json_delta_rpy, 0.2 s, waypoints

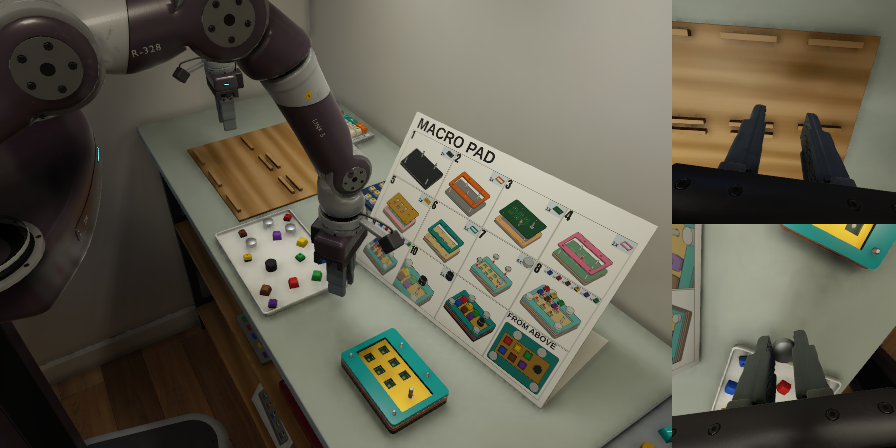R 486 -94 75, -1 0 -100, -66 -75 1, 21. L 365 441 120, -1 -1 -100, -15 99 0, 36. Base. Camera 321 -674 683, 20 75 -63, 96 -27 -1

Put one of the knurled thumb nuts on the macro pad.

{"right": {"position": {"x": 25.9, "y": -52.0, "z": -1.1}, "rotation": {"roll": -0.2, "pitch": -0.3, "yaw": 8.3}, "grip": 0.18}, "left": {"position": {"x": 0.3, "y": -0.1, "z": -0.1}}, "base": {"forward": 0.0, "left": -0.1, "turn_left": 0.0}}
